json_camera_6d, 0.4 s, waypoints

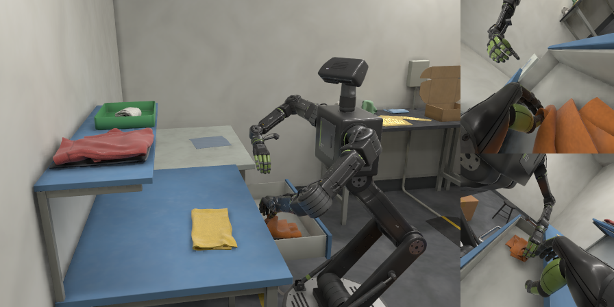R 171 84 1939, 7 100 -3, 12 -4 -99, 56, tips 15 11 124, 21 83 125, 4 83 125, -13 83 121, -28 86 109. L 180 275 1809, -16 74 65, 7 66 -74, 4, tips 15 -37 124, 21 -57 126, 4 -56 126, -13 -49 122, -28 -52 109. Base. Camera 1574, -1 -95 -31
{"right": {"position": [0.171, 0.084, 1.939], "rotation": [0.990, -0.066, 0.124, 0.122, -0.040, -0.992], "gripper": 0.056, "thumb": [0.015, 0.011, 0.124], "index": [0.021, 0.083, 0.125], "middle": [0.004, 0.083, 0.125], "ring": [-0.013, 0.083, 0.121], "little": [-0.028, 0.086, 0.109]}, "left": {"position": [0.180, 0.275, 1.809], "rotation": [0.984, 0.075, 0.162, 0.072, 0.665, -0.744], "gripper": 0.004, "thumb": [0.015, -0.037, 0.124], "index": [0.021, -0.057, 0.126], "middle": [0.004, -0.056, 0.126], "ring": [-0.013, -0.049, 0.122], "little": [-0.028, -0.052, 0.109]}, "base": [0.000, 0.000, 0.000]}

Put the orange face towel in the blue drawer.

{"right": {"position": [0.172, 0.084, 1.938], "rotation": [0.990, -0.066, 0.126, 0.123, -0.043, -0.991], "gripper": 0.057, "thumb": [0.015, 0.011, 0.124], "index": [0.021, 0.083, 0.125], "middle": [0.004, 0.082, 0.125], "ring": [-0.013, 0.083, 0.121], "little": [-0.028, 0.085, 0.109]}, "left": {"position": [0.162, 0.275, 1.807], "rotation": [0.967, 0.120, 0.224, 0.100, 0.632, -0.768], "gripper": 0.001, "thumb": [0.015, -0.039, 0.124], "index": [0.021, -0.053, 0.124], "middle": [0.004, -0.055, 0.124], "ring": [-0.013, -0.050, 0.122], "little": [-0.028, -0.053, 0.109]}, "base": [0.001, 0.000, 0.000]}
